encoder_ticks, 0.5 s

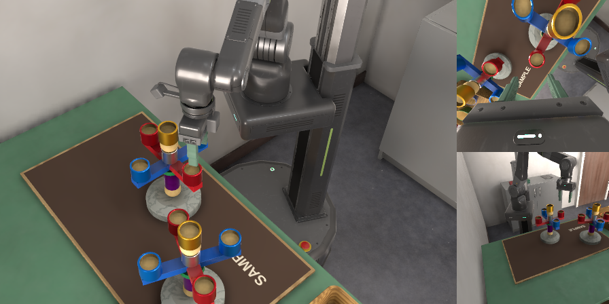R joints -60 28 81 0 71 91, 357 391 304, 0 0 -100, -50 -87 0, 60. Torso joints 489. Base. Camera 516 1183 1147, -19 -66 -73, -97 26 2
1360,2371,2965,2046,2854,3079,60,489,0,0,2048

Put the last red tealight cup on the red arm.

1344,2365,2927,2047,2899,3094,60,489,0,0,2048
